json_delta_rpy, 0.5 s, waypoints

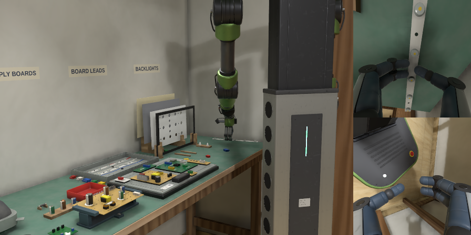R 127 -146 555, 13 66 -74, 39 65 65, 28, tips 0 -23 129, 12 22 131, -12 22 131. L 635 35 807, 4 -2 -100, 87 -50 4, 8, tips 0 13 129, 12 -13 130, -12 -13 131. Base. Camera -1396 683 1267, 98 -16 -15, -16 -99 -2

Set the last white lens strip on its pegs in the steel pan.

{"right": {"position": {"x": 0.0, "y": 0.2, "z": 0.1}, "thumb": {"thumb_x": 0.0, "thumb_y": -0.1, "thumb_z": -0.1}, "index": {"index_x": 0.0, "index_y": -0.1, "index_z": 0.0}, "middle": {"middle_x": 0.0, "middle_y": 0.1, "middle_z": 0.0}}, "left": {"position": {"x": -143.4, "y": 116.5, "z": 54.8}, "rotation": {"roll": 8.5, "pitch": 13.6, "yaw": -30.2}, "grip": 0.00, "thumb": {"thumb_x": 0.0, "thumb_y": -7.1, "thumb_z": -3.9}, "index": {"index_x": 0.0, "index_y": 5.0, "index_z": -2.7}, "middle": {"middle_x": 0.0, "middle_y": 5.0, "middle_z": -2.2}}}
